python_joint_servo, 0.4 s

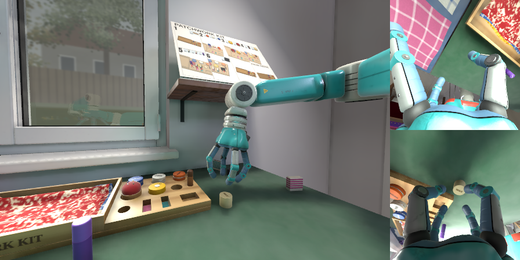R joints 63 90 -57 127 -82 74 87, 379 -320 852, 6 18 -98, -82 57 5, 48, tips 0 -31 123, 31 0 123, 0 31 123, -31 0 123. L joints 88 67 -58 108 -77 102 35, 440 250 969, 0 1 -100, 88 -47 0, 67, tips 0 40 124, 96 0 109, 0 -40 123, -96 0 109. Torso joints 326. Base. Head -36 2. Camera 152 -53 986, 81 -59 -4, -59 -81 0
right.servo_j([1.103, 1.568, -1.003, 2.217, -1.426, 1.283, 1.517])
right.gripper.move(0.048)
right.move_thumb(0.000, -0.031, 0.123)
right.move_index(0.031, 0.000, 0.123)
right.move_middle(0.000, 0.031, 0.123)
right.move_ring(-0.031, 0.000, 0.123)
left.servo_j([1.544, 1.165, -1.017, 1.884, -1.340, 1.783, 0.608])
left.gripper.move(0.067)
left.move_thumb(0.000, 0.040, 0.124)
left.move_index(0.096, 0.000, 0.109)
left.move_middle(0.000, -0.040, 0.123)
left.move_ring(-0.096, 0.000, 0.109)
torso.move(0.326)
base.move(0.000, 0.000, 0.000)
head.move(-0.627, 0.035)

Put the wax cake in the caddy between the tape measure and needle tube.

right.servo_j([1.144, 1.494, -1.036, 2.219, -1.495, 1.387, 1.814])
right.gripper.move(0.049)
left.gripper.move(0.066)
left.move_ring(-0.096, 0.000, 0.108)
